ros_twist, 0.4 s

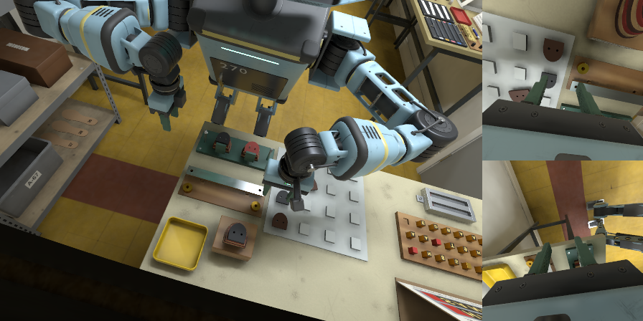R 374 -167 111, 0 0 -100, -100 0 0, 46. L 490 178 75, 0 2 -100, 0 -100 -2, 56. Base. Camera 794 61 650, -55 0 -84, -23 96 15

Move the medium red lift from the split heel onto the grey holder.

right_twist: {linear: {x: 0.000, y: 0.000, z: 0.000}, angular: {x: 0.00, y: 0.00, z: 0.00}}
right_gripper: {position: 0.046}
left_twist: {linear: {x: -0.194, y: -0.127, z: 0.008}, angular: {x: 0.00, y: 0.00, z: 0.00}}
left_gripper: {position: 0.056}
cmd_vel: {linear: {x: 0.000, y: 0.000}, angular: {z: 0.000}}
